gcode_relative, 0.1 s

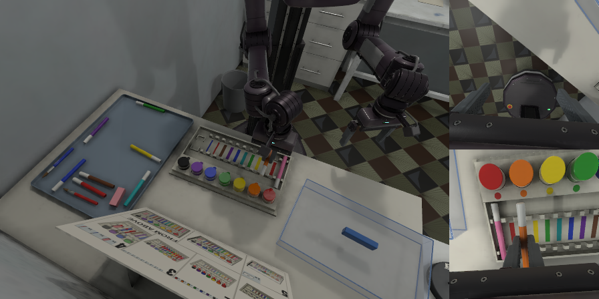R 442 -197 69, 0 0 -100, -52 -85 0, 11. L 433 95 98, 0 0 -100, 0 -100 0, 110. Base. Camera 813 -396 670, -57 10 -82, 14 99 2

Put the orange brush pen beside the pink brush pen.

T1 G91 G1 X0.0 Y0.2 Z-3.0 A-0.4 B-1.0 C-0.1 S0.0
